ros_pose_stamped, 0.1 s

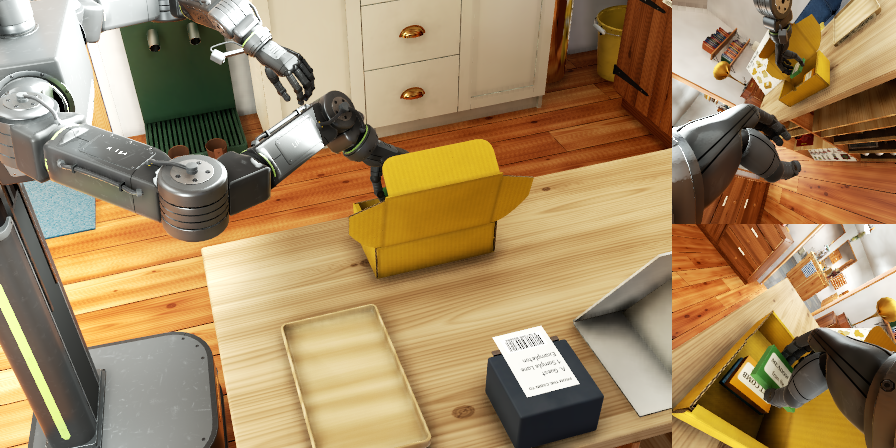R 639 -231 108, 8 -19 -98, 100 5 7, 45, tips 13 12 105, 18 69 105, 4 69 105, -11 65 102, -23 65 92. L 506 86 155, 26 -5 -96, -62 76 -21, 31, tips 12 -17 104, 18 -60 105, 3 -61 105, -11 -61 102, -23 -62 92. Base. Camera 380 -1275 896, 11 78 -62, 98 -19 -7
right_pose: {position: {x: 0.6393, y: -0.2312, z: 0.1082}, orientation: {x: 0.688, y: 0.718, z: -0.039, w: 0.093}}
right_gripper: {position: 0.0445}
right_thumb: {thumb_x: 0.0133, thumb_y: 0.0117, thumb_z: 0.1045}
right_index: {index_x: 0.0177, index_y: 0.0688, index_z: 0.1055}
right_middle: {middle_x: 0.0036, middle_y: 0.0688, middle_z: 0.1055}
right_ring: {ring_x: -0.0107, ring_y: 0.0655, ring_z: 0.1021}
right_little: {little_x: -0.0231, little_y: 0.0650, little_z: 0.0919}
left_pose: {position: {x: 0.5062, y: 0.0857, z: 0.1554}, orientation: {x: -0.339, y: 0.931, z: -0.069, w: 0.117}}
left_gripper: {position: 0.0305}
left_thumb: {thumb_x: 0.0122, thumb_y: -0.0175, thumb_z: 0.1041}
left_index: {index_x: 0.0180, index_y: -0.0604, index_z: 0.1055}
left_middle: {middle_x: 0.0030, middle_y: -0.0608, middle_z: 0.1049}
left_ring: {ring_x: -0.0109, ring_y: -0.0608, ring_z: 0.1023}
left_little: {little_x: -0.0231, little_y: -0.0625, little_z: 0.0918}
base: {forward: 0.0000, left: 0.0000, turn_left: 0.000}

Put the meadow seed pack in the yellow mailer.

right_pose: {position: {x: 0.6454, y: -0.2356, z: 0.0954}, orientation: {x: 0.686, y: 0.721, z: -0.052, w: 0.084}}
right_gripper: {position: 0.0300}
right_thumb: {thumb_x: 0.0135, thumb_y: 0.0301, thumb_z: 0.1012}
right_index: {index_x: 0.0174, index_y: 0.0602, index_z: 0.1048}
right_middle: {middle_x: 0.0039, middle_y: 0.0598, middle_z: 0.1035}
right_ring: {ring_x: -0.0109, ring_y: 0.0654, ring_z: 0.1024}
right_little: {little_x: -0.0231, little_y: 0.0648, little_z: 0.0919}
left_pose: {position: {x: 0.5060, y: 0.0858, z: 0.1554}, orientation: {x: -0.339, y: 0.931, z: -0.069, w: 0.117}}
left_gripper: {position: 0.0301}
left_thumb: {thumb_x: 0.0123, thumb_y: -0.0171, thumb_z: 0.1039}
left_index: {index_x: 0.0180, index_y: -0.0603, index_z: 0.1055}
left_little: {little_x: -0.0230, little_y: -0.0622, little_z: 0.0918}
base: {forward: -0.0002, left: -0.0001, turn_left: 0.000}
